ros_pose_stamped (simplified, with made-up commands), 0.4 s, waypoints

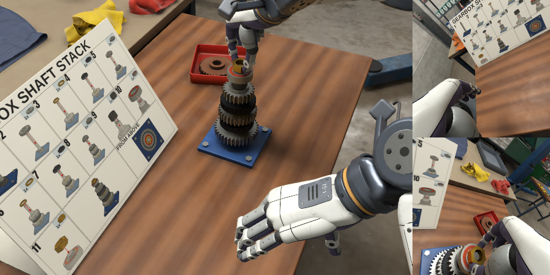R 649 -262 952, 0 0 -100, 60 -80 0, 14, tips 15 26 124, 16 66 125, 6 45 63, -10 43 56, -22 42 51. L 543 121 929, 0 0 -100, -100 0 0, 96, tips 15 12 123, 21 -106 124, 4 -106 125, -13 -107 122, -28 -104 102. Base. Camera 600 469 1435, 11 -72 -69, -99 -16 0
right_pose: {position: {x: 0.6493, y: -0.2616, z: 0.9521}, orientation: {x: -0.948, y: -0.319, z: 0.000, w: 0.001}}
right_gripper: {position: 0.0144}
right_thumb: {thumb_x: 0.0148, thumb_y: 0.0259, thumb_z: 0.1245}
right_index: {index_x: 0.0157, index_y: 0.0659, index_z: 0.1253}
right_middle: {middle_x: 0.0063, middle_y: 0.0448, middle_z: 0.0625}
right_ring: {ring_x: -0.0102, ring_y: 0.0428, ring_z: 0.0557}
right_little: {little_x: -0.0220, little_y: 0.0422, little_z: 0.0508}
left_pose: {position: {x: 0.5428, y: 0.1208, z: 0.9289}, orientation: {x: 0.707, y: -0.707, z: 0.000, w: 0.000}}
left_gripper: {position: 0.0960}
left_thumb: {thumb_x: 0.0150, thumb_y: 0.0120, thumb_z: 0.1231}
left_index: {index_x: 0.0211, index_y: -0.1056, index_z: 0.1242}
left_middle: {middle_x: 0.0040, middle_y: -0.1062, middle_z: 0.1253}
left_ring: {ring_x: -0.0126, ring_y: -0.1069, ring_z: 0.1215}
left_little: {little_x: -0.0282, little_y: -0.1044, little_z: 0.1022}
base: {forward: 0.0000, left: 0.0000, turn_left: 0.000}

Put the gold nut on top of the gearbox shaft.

right_pose: {position: {x: 0.6492, y: -0.2619, z: 0.9520}, orientation: {x: -0.948, y: -0.318, z: -0.001, w: 0.002}}
right_gripper: {position: 0.0249}
right_thumb: {thumb_x: 0.0157, thumb_y: 0.0181, thumb_z: 0.1246}
right_index: {index_x: 0.0161, index_y: 0.0745, index_z: 0.1254}
right_middle: {middle_x: 0.0063, middle_y: 0.0438, middle_z: 0.0675}
right_ring: {ring_x: -0.0102, ring_y: 0.0408, ring_z: 0.0597}
right_little: {little_x: -0.0210, little_y: 0.0402, little_z: 0.0538}
left_pose: {position: {x: 0.5429, y: 0.1206, z: 0.9290}, orientation: {x: 0.707, y: -0.707, z: 0.000, w: 0.000}}
